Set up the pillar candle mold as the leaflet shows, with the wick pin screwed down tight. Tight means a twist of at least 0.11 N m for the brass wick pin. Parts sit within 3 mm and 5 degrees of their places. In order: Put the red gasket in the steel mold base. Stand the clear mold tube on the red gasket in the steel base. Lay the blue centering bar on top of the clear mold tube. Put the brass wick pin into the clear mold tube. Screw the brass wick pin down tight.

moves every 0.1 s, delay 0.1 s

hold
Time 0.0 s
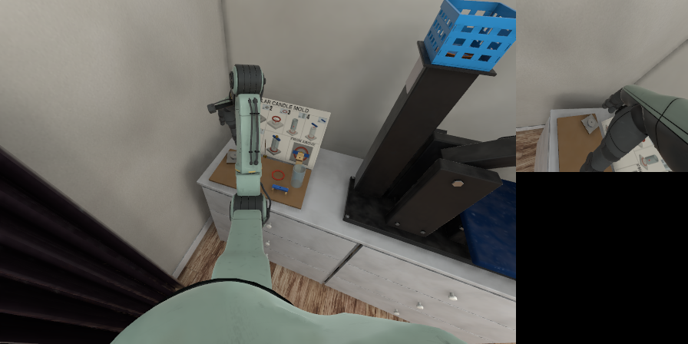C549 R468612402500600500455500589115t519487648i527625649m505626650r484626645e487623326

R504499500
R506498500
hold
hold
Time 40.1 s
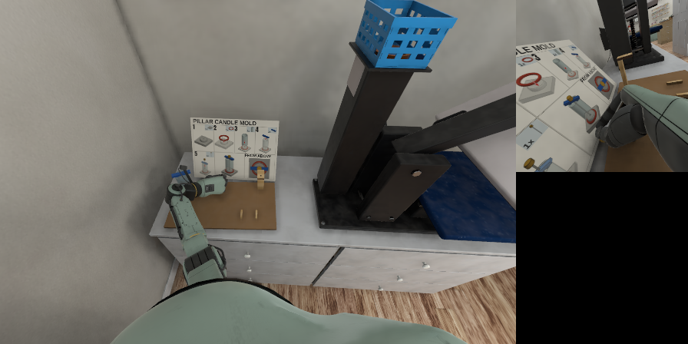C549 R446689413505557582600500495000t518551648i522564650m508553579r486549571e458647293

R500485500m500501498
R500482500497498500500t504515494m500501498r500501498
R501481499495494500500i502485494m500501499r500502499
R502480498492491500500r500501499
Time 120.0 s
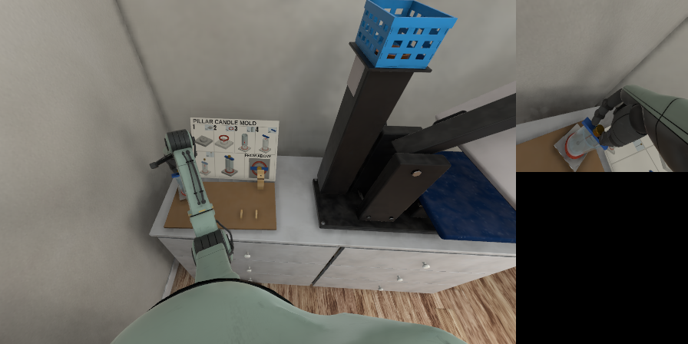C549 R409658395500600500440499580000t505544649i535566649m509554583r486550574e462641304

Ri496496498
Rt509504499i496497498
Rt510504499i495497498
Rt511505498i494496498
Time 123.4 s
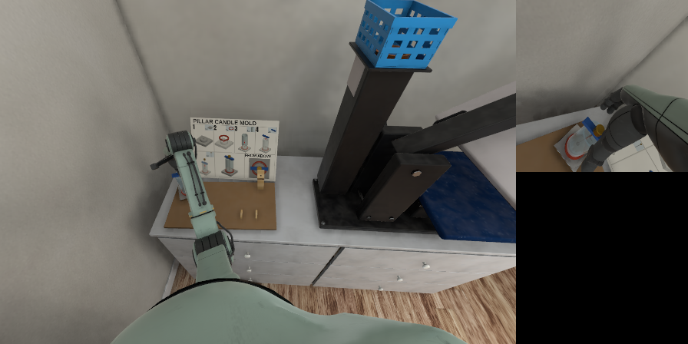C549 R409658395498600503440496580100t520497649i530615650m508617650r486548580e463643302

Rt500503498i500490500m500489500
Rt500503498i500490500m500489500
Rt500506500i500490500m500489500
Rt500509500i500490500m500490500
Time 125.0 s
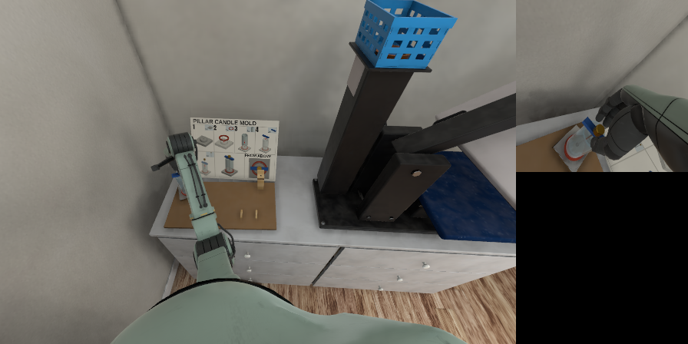C549 R409658395497600504440495580026t520533648i530579650m508579649r486548579e463643302

Rt499501501i500497500m500496500r500500501
Ri500496500m500495500
Rt500505500i500496500m500496500
Rt500505500i500496500m500495500
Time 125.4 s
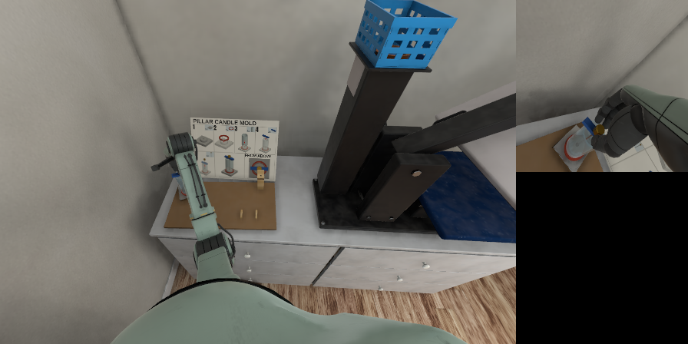C549 R409658395497600504440495580021t519535649i531575650m508574650r486548580e463643302

Rt500505500i500496500m500495500
Rt500505500i500496500m501500500
Rt500499500i500496500m500501500
Rt501508498i499497499m500495498r500500499
Rt502520493i498492496m499488495r500500497
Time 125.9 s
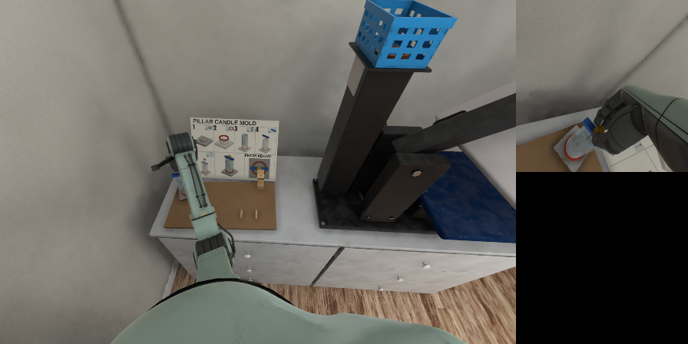C549 R409658395497600504440495580015t520538649i531571650m508573650r486548580e463643302

Rt502526491i498489496m499486494r500500496
Rt502524491r500500496
Rr500500497
Ri498490496r500500497
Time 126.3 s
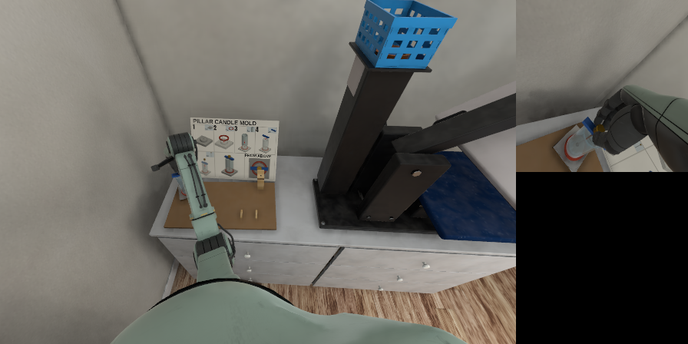C549 R409658395497600504440495580011t520540648i531570650m508571650r487549575e463643302

Rr500500497
R500500500500507500500r500501497
R500501501500515500500r500501497
R500502501500518500500
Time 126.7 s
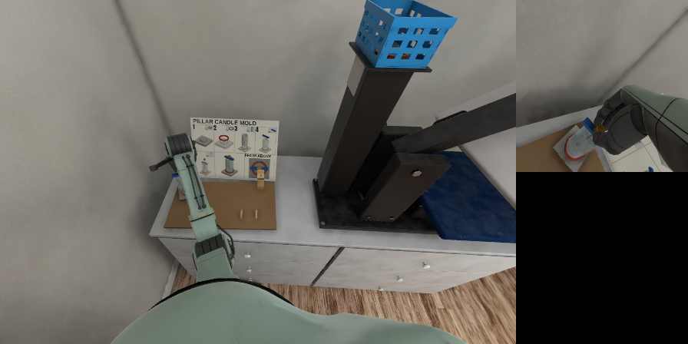C549 R409658395497600504449495586011t519540648i531569649m508571650r486549571e462643301

R500502500500519499500t504525491i498490496m499486494r500501497
R500503501500519499500t505528489i498488495m499485493
R500503501500519500500t505532487i497487495m499483492r500501498
R500502501500519500500t506533486i497487495m498482492r500501499
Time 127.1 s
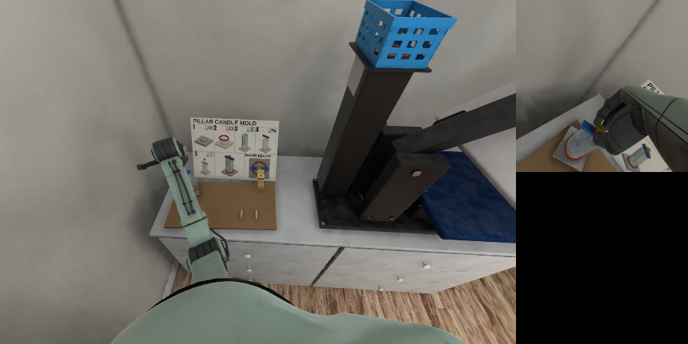C549 R409658396499600505476495597011t518540648i531569649m509571650r486551568e458644299

R500502501500519499500
R500502501500520499500
R500502501500520499500
R500502501500519499500
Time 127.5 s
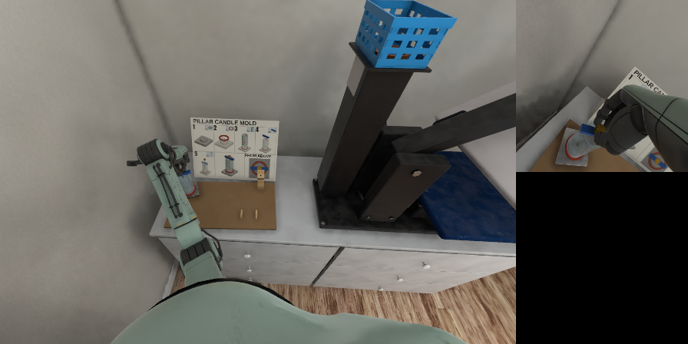C549 R409658396500600505505495600009t516541647i531569649m506570650r486551567e453642298

R500502501500519499500
R501502501500519500500t510532487i497486494
R501502501500519500500
R501502501500520499500
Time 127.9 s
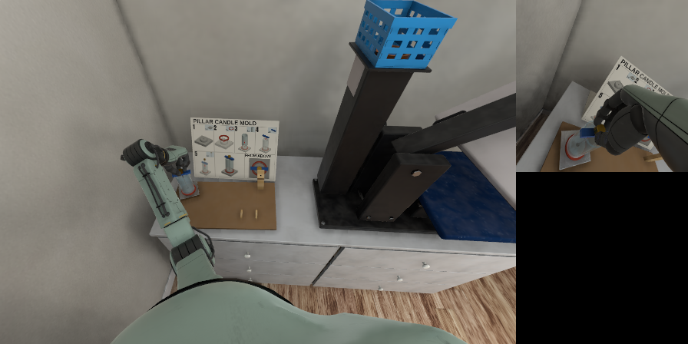C549 R409658396502600505532495594009t515542647i532568649m506571650r486551567e448639299

R500502500499520499500
R500502500499519500500t512532487m501483491
R500502500500519500500
R500502500500513499500
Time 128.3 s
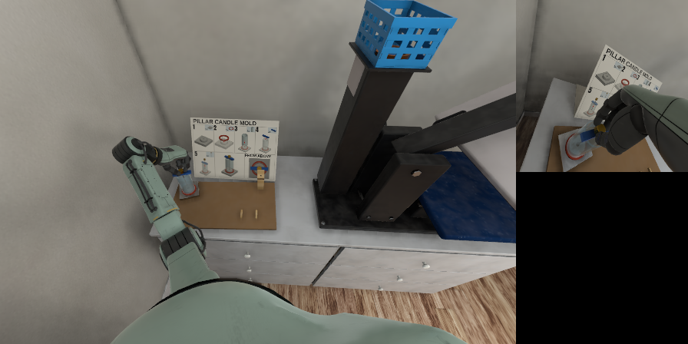C549 R409658396503600505558495581009t514542647i532568648m507572650r486551567e443633302

Rt514531487i496487495m499480490
hold
hold
R501501500t514526490i497488495m501483491
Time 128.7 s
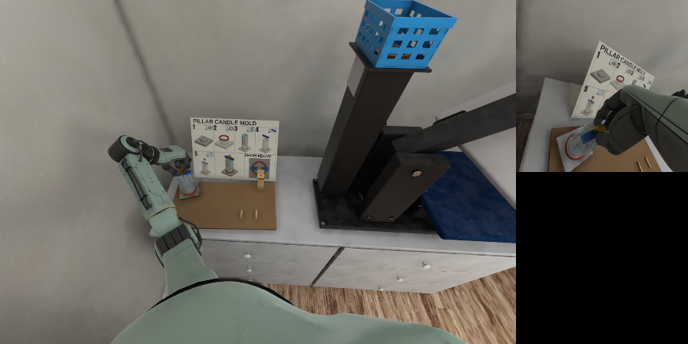C549 R409658396504600504561494579009t514542647i532568649m506572650r486551567e442632303

R501500500t506511497i498495498m501493497
R501499500t499500500i499500500m500501500
Rt500499500i500501500
R501498500i500501500m500501500
R500497500t501500500
R500490499t501499500i500502500m500502500
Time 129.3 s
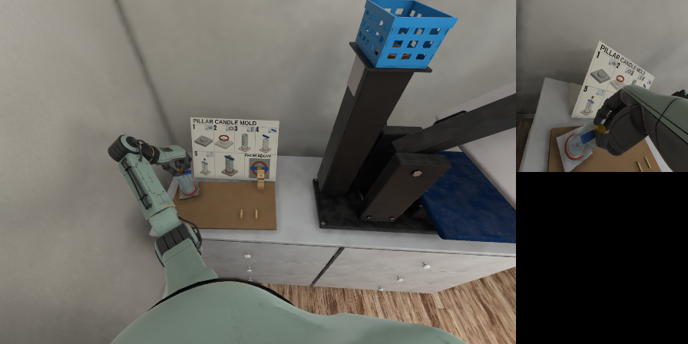C549 R409658396504600504561494579013t513540647i532570649m506574650r486551567e442631303

R501482498501498501500t502494500i500506500m500505500r500499502
R502473495503494501500t504490500i499511500m501508499r500499506
R504468491504490501500t504489501i499513501m502510500r500497508
R508469485505488502500t503489501i499512501m502511500r500498508
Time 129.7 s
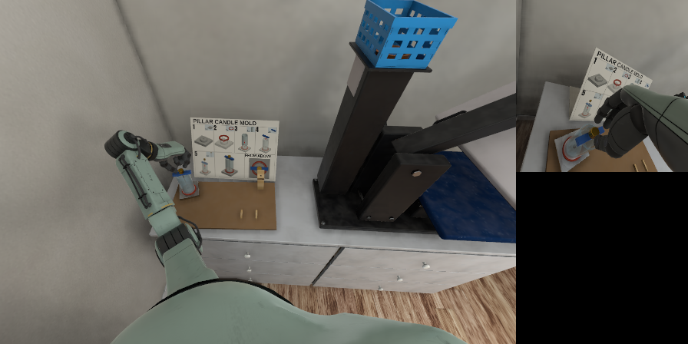C549 R410649394503600507557493582029t516532648i531579649m506581650r487550572e443633302

R511475479505488502500t502489501i500511501m501511500r500499506
R514482474505487502500t501490500i500510500m501510500
R516488469505487502500t501493500
R517493466505487503500r500500501
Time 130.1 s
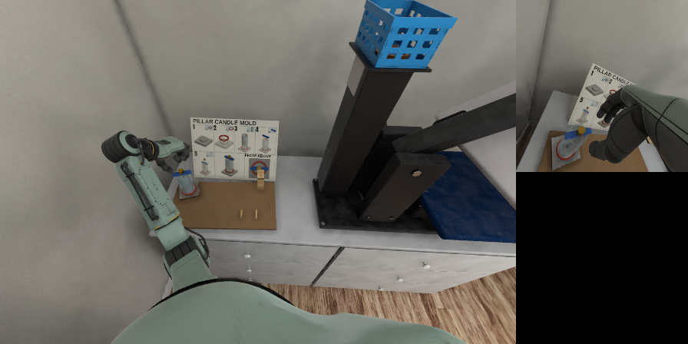C549 R415638385497599516540487591056t519519649i531594650m508594650r486548579e450643293

R518496466504488503500
R516498470503490502500
R512500477502494501500
R507501486500497501500
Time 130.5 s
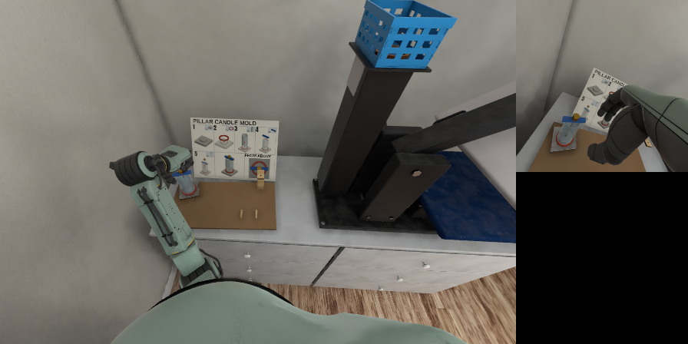C549 R422636372490597522525481595060t519517649i531595650m508596650r486548580e458652283

hold
hold
hold
hold
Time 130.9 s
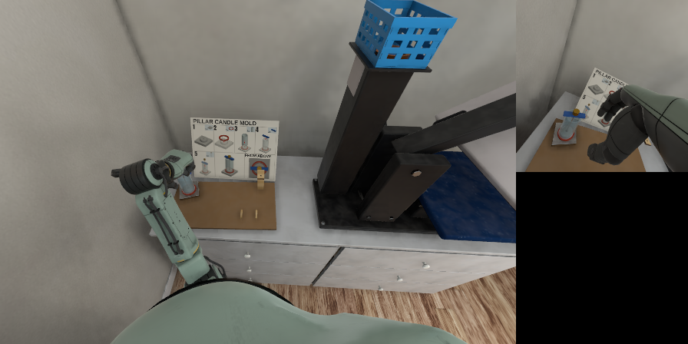C549 R423637369489597521524482595060t519517649i531595650m508596650r486548580e459653283

hold
hold
hold
hold
